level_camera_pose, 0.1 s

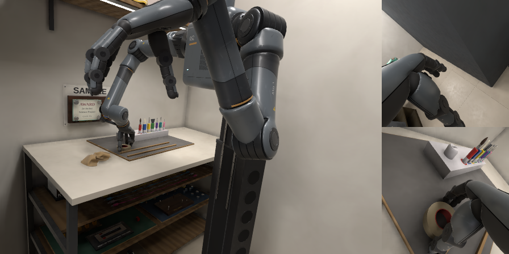R -318 375 1142, 0 100 0, 19 0 98, 85, tips 17 -4 124, 28 97 125, 6 97 125, -13 40 66. L -82 18 346, -1 100 0, 89 1 45, 96, tips 17 13 122, 29 -106 123, 6 -107 125, -18 -107 121. Base. Camera 402, 2 20 98, 99 -11 0
R420594536500600500519500598085t500500500i500500500m500500500r500500500 L480504336499600500589501545096t500500500i500500500m500500500r500500500 B500500500

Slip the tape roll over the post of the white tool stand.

R420594536500600500519500598083t500502500i500498500m500498500
